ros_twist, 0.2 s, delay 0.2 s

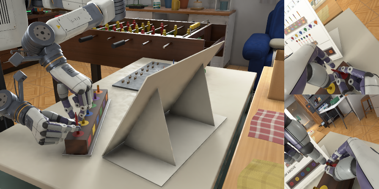R 548 -14 73, 62 74 -27, 77 -64 0, 0, tips 16 37 124, 17 54 126, 7 45 63, -10 43 56, -22 42 51. L 551 -8 109, 1 -1 -100, -95 -31 -1, 3, tips 15 -34 124, 16 -60 126, 6 -44 74, -10 -40 66, -21 -39 60. Base. Camera 1098 -397 448, -58 71 -40, 78 63 0

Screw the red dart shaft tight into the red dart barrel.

right_twist: {linear: {x: 0.000, y: 0.000, z: 0.000}, angular: {x: 0.00, y: 0.00, z: 0.00}}
right_gripper: {position: 0.001}
right_thumb: {thumb_x: 0.000, thumb_y: 0.000, thumb_z: 0.000}
right_index: {index_x: 0.000, index_y: 0.000, index_z: 0.000}
right_middle: {middle_x: 0.000, middle_y: 0.000, middle_z: 0.000}
right_ring: {ring_x: 0.000, ring_y: 0.000, ring_z: 0.000}
right_little: {little_x: 0.000, little_y: 0.000, little_z: 0.000}
left_twist: {linear: {x: -0.002, y: -0.001, z: -0.001}, angular: {x: 0.00, y: 0.01, z: 2.04}}
left_gripper: {position: 0.004}
left_thumb: {thumb_x: 0.000, thumb_y: 0.000, thumb_z: 0.000}
left_index: {index_x: 0.000, index_y: 0.000, index_z: 0.000}
left_middle: {middle_x: 0.000, middle_y: 0.000, middle_z: 0.000}
left_ring: {ring_x: 0.000, ring_y: 0.000, ring_z: 0.000}
left_little: {little_x: 0.000, little_y: 0.000, little_z: 0.000}
cmd_vel: {linear: {x: 0.000, y: 0.000}, angular: {z: 0.00}}
